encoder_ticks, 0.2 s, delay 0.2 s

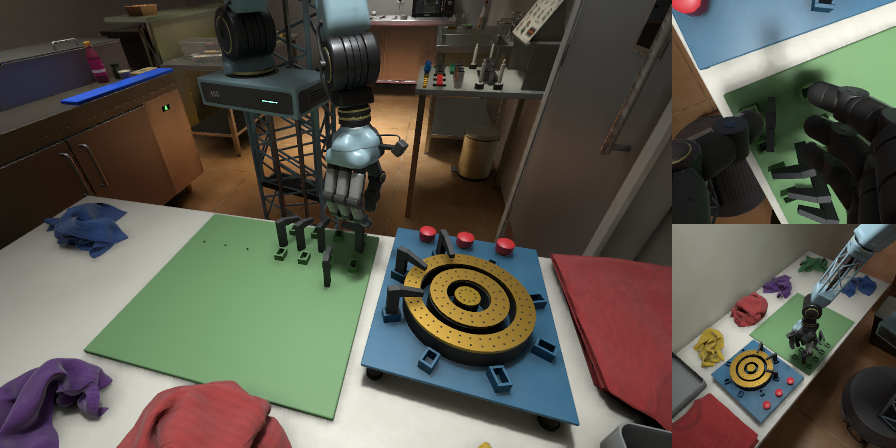R joints -67 33 -9 120 16 19 55, 367 512 146, 7 13 -99, 98 -19 5, 34, tips 0 -30 176, 30 28 179, 0 28 178, -30 27 178. Torso joints 575. Camera 889 744 533, -70 -39 -60, -47 88 -3
1291,2427,1944,3413,2235,2267,2668,34,0,-30,176,30,28,179,0,28,178,-30,27,178,575

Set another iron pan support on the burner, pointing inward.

1341,2420,1993,3475,2260,2201,2632,34,0,-30,176,30,28,178,0,27,178,-30,27,179,575
